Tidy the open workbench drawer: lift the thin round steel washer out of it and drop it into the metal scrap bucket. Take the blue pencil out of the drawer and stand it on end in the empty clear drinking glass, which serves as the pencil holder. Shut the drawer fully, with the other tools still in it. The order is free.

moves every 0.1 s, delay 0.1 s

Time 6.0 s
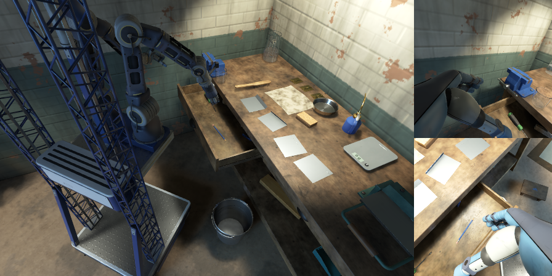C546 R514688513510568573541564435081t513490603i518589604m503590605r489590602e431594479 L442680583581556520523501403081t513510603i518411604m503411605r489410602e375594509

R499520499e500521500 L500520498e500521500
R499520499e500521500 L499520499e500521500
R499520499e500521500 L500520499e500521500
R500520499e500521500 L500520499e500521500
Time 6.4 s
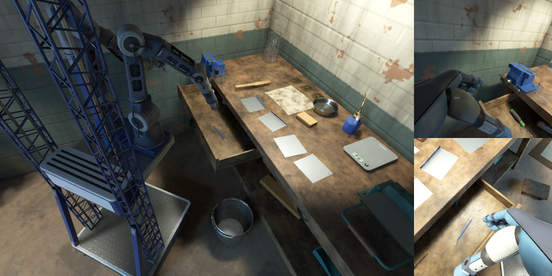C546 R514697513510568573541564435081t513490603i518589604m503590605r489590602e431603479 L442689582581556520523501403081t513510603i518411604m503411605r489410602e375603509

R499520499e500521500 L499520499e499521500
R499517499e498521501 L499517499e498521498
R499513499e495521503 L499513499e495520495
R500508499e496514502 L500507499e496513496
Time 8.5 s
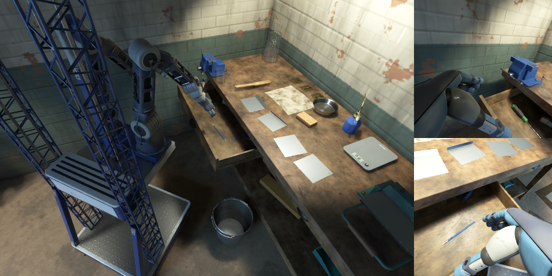C546 R507723525503583555572536441081t513490603i518589604m503590605r489590602e444616476 L442700582581556520523501403081t513510603i518411604m503411605r489410602e374616507

R492517514490487492500
R491517513490488492500
R491517513490488493500e537513507
R491517513490487493500
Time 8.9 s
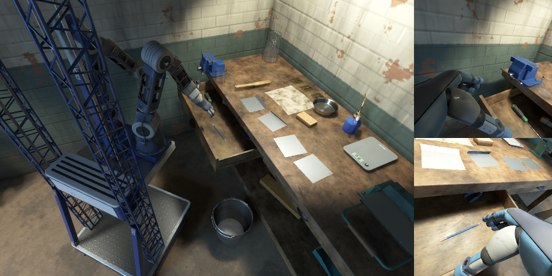C546 R504731531504590544586520452081t513490603i518589604m503590605r489590602e457619478 L442700582581556520523501403081t513510603i518411604m503411605r489410602e374616507

R490517512489487493500
R489518511489487492500
R488518510490488492500
R487517509490488493500
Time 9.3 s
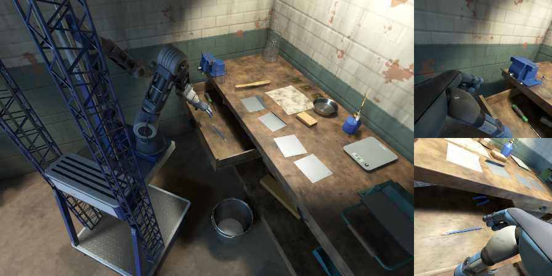C546 R500739536507595530595503468081t513490603i518589604m503590605r489590602e471626484 L442700582581556520523501403081t513510603i518411604m503411605r489410602e374616507

R487517507490488494500
R489515505491490494500
R492511503494493495500
R495506501497496497500
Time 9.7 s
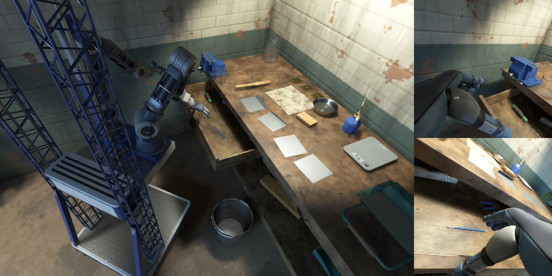C546 R495746539512598518598490485081t513490603i518589604m503590605r489590602e479633495 L442700582581556520523501403081t513510603i518411604m503411605r489410602e374616507

R497502500499498499500
hold
hold
Rt510495498i501506497m500496500r500496500
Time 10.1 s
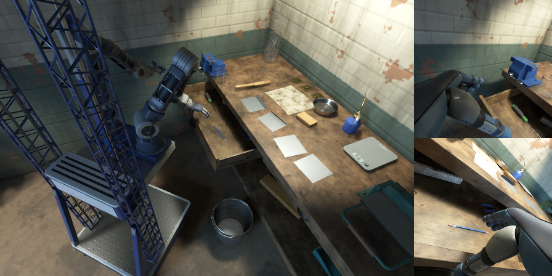C546 R494748539514598515599487489081t513490603i518589604m503590605r489590602e481635498 L442700582581556520523501403081t513510603i518411604m503411605r489410602e374616507

Rt517487494i502508497m500484501r500489502
Rt515487493m500484501r499483502
Rt514491494i501507497m498489503r497483501
Rt515496495i500507497m500484498r498483500
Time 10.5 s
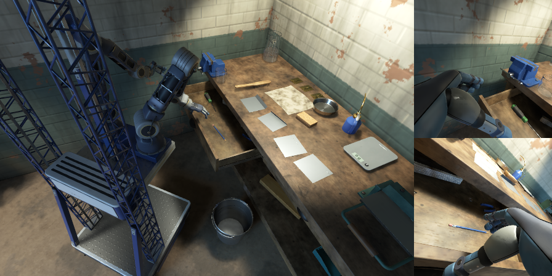C546 R494748539514598515599487489081t525482600i519593603m503580606r489582603e481635498 L442700582581556520523501403081t513510603i518411604m503411605r489410602e374616507

Rt515498495i500507496m501484497r500484498
Rt516497493i500507496m501484497r501484497
Rt515497491i501506496m501485495r502485496
Rt516497490i501506496m500486494r502486495
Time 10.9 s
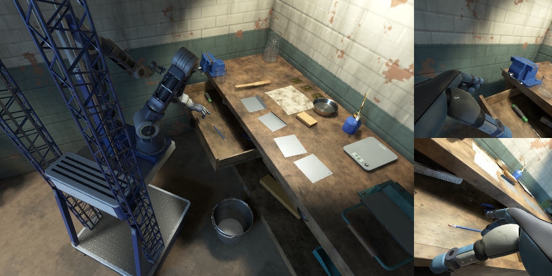C546 R494748539514598515599487489081t544480596i519600599m503561605r488560603e481635498 L442700582581556520523501403081t513510603i518411604m503411605r489410602e374616507

Rt516500490i501506496m500486493r502486494
Rt516503490m500487492r502487493
Rt514501488i500504497m501488491r502488492
R501500499t513501487m500489490r502489491
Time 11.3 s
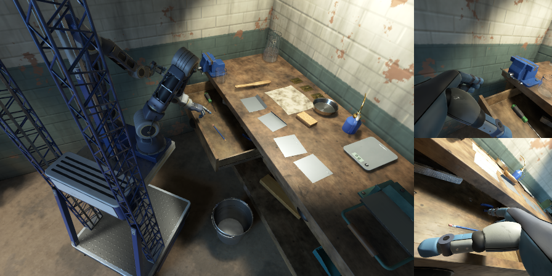C546 R494748539514598515599487489079t567482584i520608594m504540596r490539595e481635498 L442700582581556520523501403081t513510603i518411604m503411605r489410602e374616507

R509501500499498499500t512502488m500490489r501490490
R519503500499496498500t509503491m501491489r501491489
R530507499500493496500t508503490m500494491r501492490
R538512499500490494500t509503486m500497493r501495491
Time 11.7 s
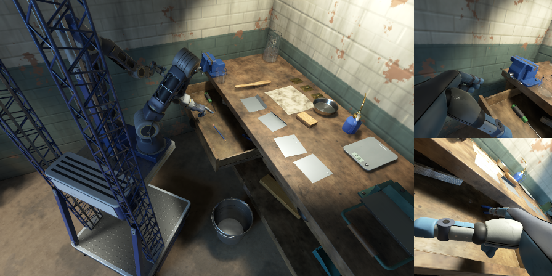C546 R497748540515598515599486491070t582486571i520610593m504528584r492527585e483636497 L442700582581556520523501403081t513510603i518411604m503411605r489410602e374616507

R540519498500488494500t509504487m500500494r500498493e536528482
R538525496499487496500t507504490m500501495r500500495e545540471
R537530495496488499500t506504489m500501495r500501495e541539470
R535532495493489502500t506503485m500501495r500501495e528532480
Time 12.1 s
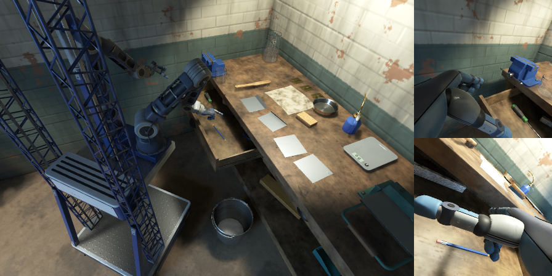C546 R515757539519597517597479509060t594494556i520610593m505525574r493521573e497647489 L442700582581556520523501403081t513510603i518411604m503411605r489410602e374616507

R532530495491490504500t505503483m500501495r500501495
R529526496491491504500t505504483m500502496r500501495
R522520497493493503500t503504485m500502496r500501496
R514514497495495501500m500502496r500502496
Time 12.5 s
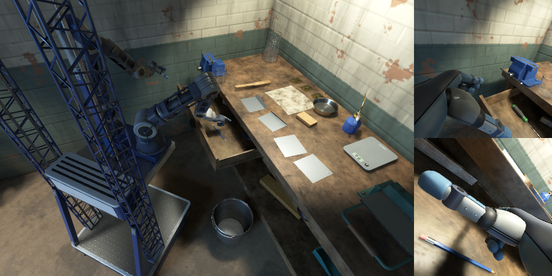C546 R529770537513599507596486525055t601501538i520610593m505526567r493523566e506658484 L442700582581556520523501403081t513510603i518411604m503411605r489410602e374616507

R507506498m500502496r500502496
Rm500502496r500502496
Rt500500499r499502496
R499499499r499502496
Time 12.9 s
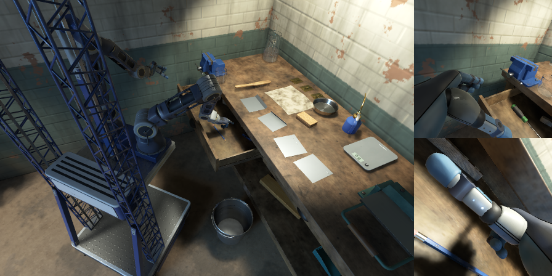C546 R533774537512599503595488530054t603503529i520610593m505529562r493525560e507661484 L442700582581556520523501403081t513510603i518411604m503411605r489410602e374616507

R501500500
R508504503
R517508506501500499500
R523511508
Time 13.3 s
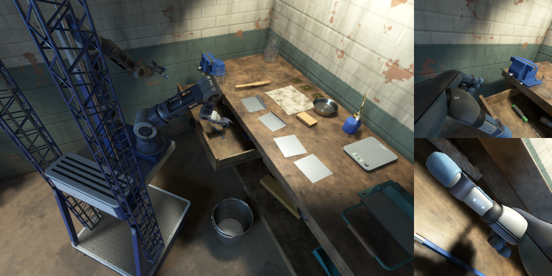C546 R534775537512599503595488530054t603503528i520610593m505530561r492527557e508662484 L442700582581556520523501403081t513510603i518411604m503411605r489410602e374616507

R525512509501500498500
R524511509501500498500
R522510508
R519508506
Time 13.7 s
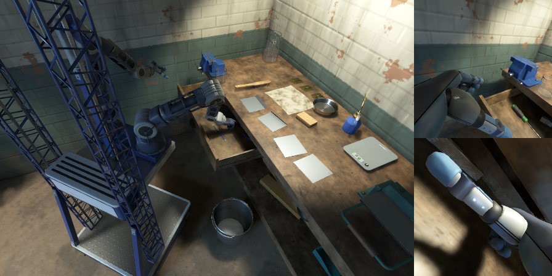C546 R545780541514599504594485530054t603503528i520610593m505530561r492527557e511669486 L442700582581556520523501403081t513510603i518411604m503411605r489410602e374616507

R515507505
R509507503500500500500
R503507501500500501500
R500504500
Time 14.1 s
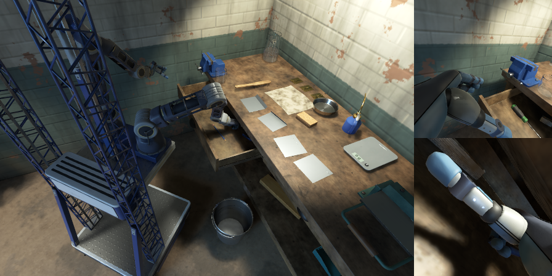C546 R551784544514599504594485530054t603503528i520610593m505530561r492527557e513674487 L442700582581556520523501403081t513510603i518411604m503411605r489410602e374616507

Ri500500499
Ri501502498
Ri501505495
hold
R500500499i501505495
R498501499i500502498
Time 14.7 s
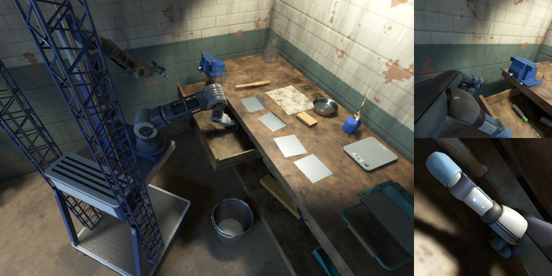C546 R551785544513599505594486530055t603503528i521612591m505530561r492527557e513675487 L442700582581556520523501403081t513510603i518411604m503411605r489410602e374616507

R490500496500500502500i500499501
R482497493499500504500
R477496491498500504500i499499501
R475497491498500504500e495488501
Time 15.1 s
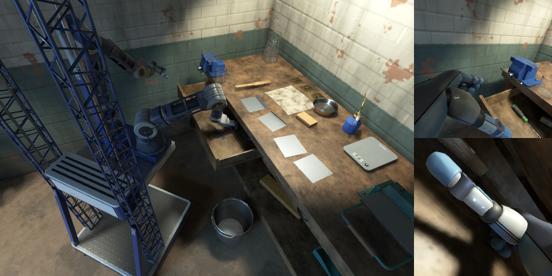C546 R548785542511599504595489530055t603503528i521612590m505530561r492527557e513673487 L442700582581556520523501403081t513510603i518411604m503411605r489410602e374616507

R475497491499500505500e495488500
R476496491499500506500
R476496491498500506500i501500500
R476495491498500506500
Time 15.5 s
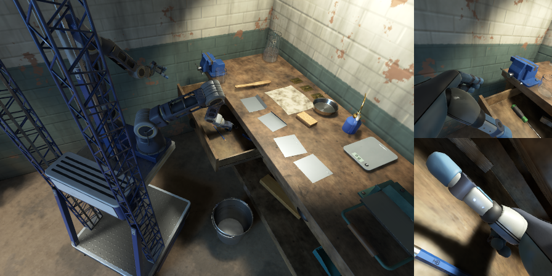C546 R537784538504600502595496530055t603503528i520613590m505530561r492527557e511668486 L442700582581556520523501403081t513510603i518411604m503411605r489410602e374616507

R476495491498500506500i502500500
R477495491498500506500
R482497494499500505500
R488497496
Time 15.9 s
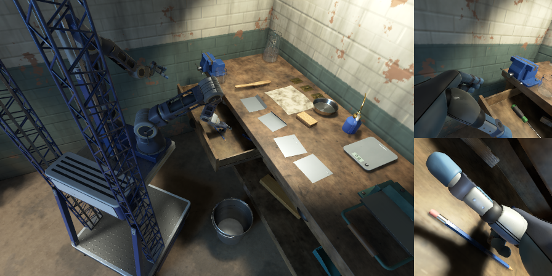C546 R527782535496600499595505530055t603503528i522613590m505530561r492527557e509664485 L442700582581556520523501403081t513510603i518411604m503411605r489410602e374616507

R494494497
R498489498
R503484501i501500500
R507481503500500499500
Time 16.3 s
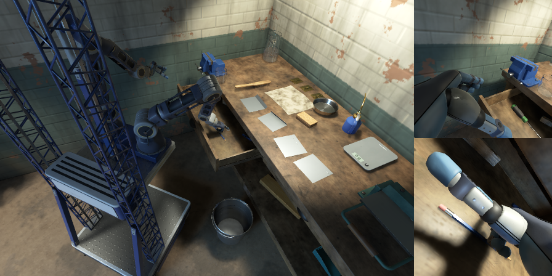C546 R524780533493600499595507530055t603503528i522612590m505530561r492527557e507661484 L442700582581556520523501403081t513510603i518411604m503411605r489410602e374616507

R513481506500500497500
R517482508501500496500
R517485507501500496500
R513489506501500497500
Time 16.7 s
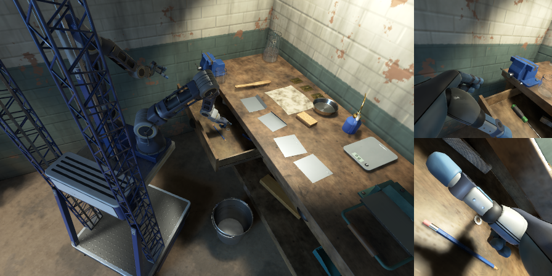C546 R529772536497600499595503530055t603503528i523612590m505530561r492527557e503655485 L442700582581556520523501403081t513510603i518411604m503411605r489410602e374616507

R507494503501500498500
hold
hold
hold
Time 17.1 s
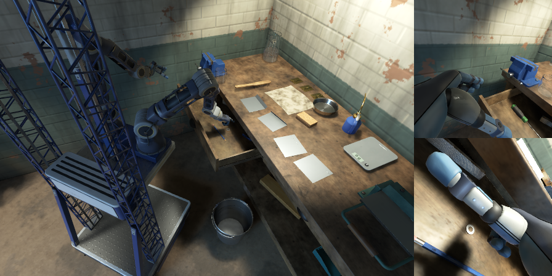C546 R533770538500600500595500530055t603503528i523612590m505530561r492527557e503654485 L442700582581556520523501403081t513510603i518411604m503411605r489410602e374616507

Rt500499504i499499501
Rt492491526i496494505m500501500r500501500
Rt474483548i493486510m500504501r500502500
Rt450482556i492480511m501505502r500504499
Rt429493547i494483508m501505502r500505499
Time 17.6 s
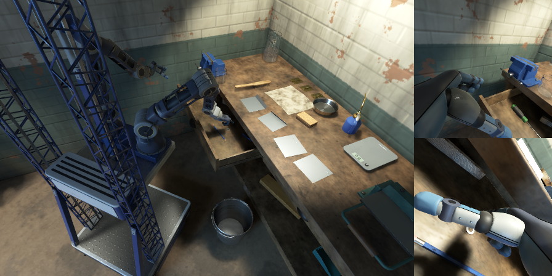C546 R533770538500600500595500530064t587490566i517602598m505532561r492529556e503654485 L442700582581556520523501403081t513510603i518411604m503411605r489410602e374616507

Rt440502527r500504499
Rm500502500
Rt485503503
Rt494501501
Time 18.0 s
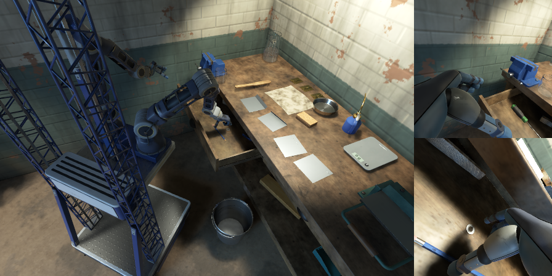C546 R533770538500600500595500530062t520489603i513589603m505536563r492533555e503654485 L442700582581556520523501403081t513510603i518411604m503411605r489410602e374616507

Rt494501500
Lm500502500
Li498500500m500517498r500511501
Li496500500m500540486r500539494
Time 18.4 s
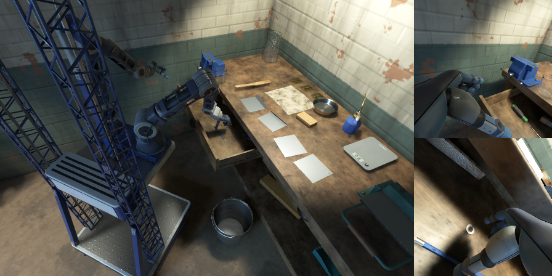C546 R533770538500600500595500530061t513490603i513589603m505537562r492533555e503654485 L442700582581556520523501403081t513510603i518411604m503412605r489410602e374616507

Li496500500m501547466r501551474
Li497500500m502532462r502540459
Lm501512473r502518462
Lr501504479
